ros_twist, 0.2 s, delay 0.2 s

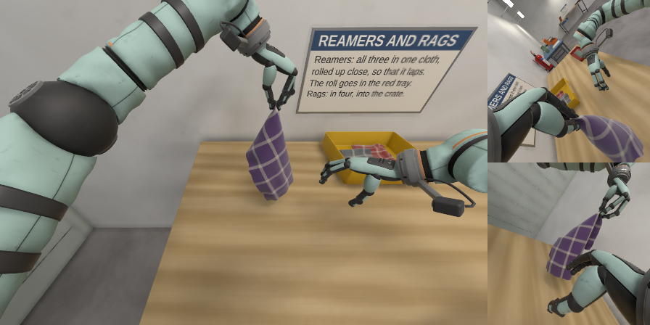R 435 -210 193, 6 30 -95, 68 69 26, 60, tips 13 3 104, 18 76 105, 3 75 105. L 550 -73 342, 0 -1 -100, -9 100 -1, 0, tips 12 -31 105, 19 -41 105, 3 -43 102. Base. Head 0 30. Camera 173 -2 490, 77 0 -64, 0 -100 0

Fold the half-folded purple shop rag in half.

right_twist: {linear: {x: 0.137, y: -0.036, z: -0.016}, angular: {x: 0.32, y: 0.49, z: 0.05}}
right_gripper: {position: 0.047}
right_thumb: {thumb_x: 0.000, thumb_y: 0.003, thumb_z: 0.000}
right_index: {index_x: 0.000, index_y: -0.008, index_z: 0.000}
right_middle: {middle_x: 0.000, middle_y: -0.008, middle_z: 0.000}
left_twist: {linear: {x: 0.000, y: 0.000, z: 0.000}, angular: {x: 0.00, y: 0.00, z: 0.00}}
left_gripper: {position: 0.000}
left_thumb: {thumb_x: 0.000, thumb_y: 0.000, thumb_z: 0.000}
left_index: {index_x: 0.000, index_y: 0.000, index_z: 0.000}
left_middle: {middle_x: 0.000, middle_y: 0.000, middle_z: 0.000}
cmd_vel: {linear: {x: 0.000, y: 0.000}, angular: {z: 0.00}}
head: {pan: 0.00, tilt: 0.00}
